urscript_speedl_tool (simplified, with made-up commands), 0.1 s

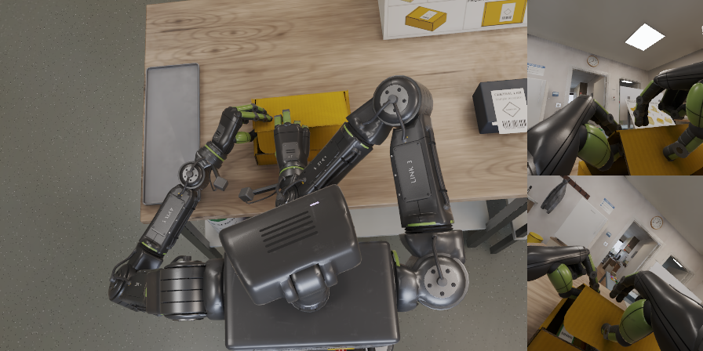R -67 1168 503, -2 80 60, -4 -60 80, 43, tips 14 17 125, 24 75 125, 7 76 125, -10 40 66, -21 39 60. L -111 1177 549, 85 35 40, 0 75 -66, 1, tips 12 -26 123, 22 -42 123, 6 -43 123, -10 -43 56, -22 -41 51. Base. Camera 2179, -9 94 32, 100 10 0

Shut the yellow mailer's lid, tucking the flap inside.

right: speedl(in_tool([-0.002, 0.014, 0.027, 0.00, 0.00, 0.00]), a=5)
right: rq_move(141)
right: set_thumb([0.000, 0.000, 0.000])
right: set_index([0.000, 0.000, 0.000])
right: set_middle([0.000, 0.000, 0.000])
right: set_ring([0.000, 0.000, 0.000])
right: set_little([0.000, 0.000, 0.000])
left: speedl(in_tool([0.000, 0.000, 0.000, 0.00, 0.00, 0.00]), a=5)
left: rq_move(255)
left: set_thumb([0.000, 0.000, 0.000])
left: set_index([0.015, -0.032, 0.014])
left: set_middle([0.000, 0.000, 0.000])
left: set_ring([0.000, 0.000, 0.000])
left: set_little([0.000, 0.000, 0.000])
set_base([0.000, 0.000, 0.00])
